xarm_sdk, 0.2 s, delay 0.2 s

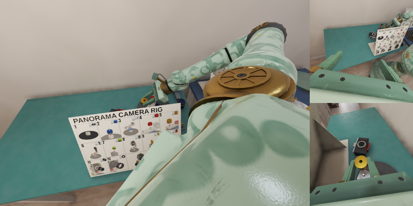R 367 -362 158, 59 52 -62, 70 -71 7, 33. L 490 311 425, 23 -72 -65, -96 -29 -2, 110. Base. Head -54 50. Camera 90 -63 634, 37 -52 -77, -81 -58 0
right.set_servo_cartesian([367.2, -362.2, 157.7, 173.2, -51.7, 49.8])
right.set_gripper_position(255)
left.set_servo_cartesian([489.9, 310.7, 424.6, -177.9, -49.5, -75.0])
left.set_gripper_position(850)
base.move(0.0, 0.0, 0.0)
head.move(-54.3, 50.5)

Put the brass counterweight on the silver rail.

right.set_servo_cartesian([352.3, -375.0, 147.9, 179.2, -51.7, 40.5])
right.set_gripper_position(181)
left.set_servo_cartesian([489.9, 310.9, 424.1, -178.0, -49.5, -74.9])
base.move(0.0, -0.3, 0.0)
